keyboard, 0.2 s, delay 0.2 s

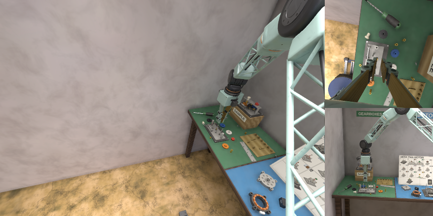R 431 658 672, 0 100 1, 96 -1 26, 16. Camera 1598, 0 63 77, 100 0 0

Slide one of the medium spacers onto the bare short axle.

> d25 f19 w37 q1 z6
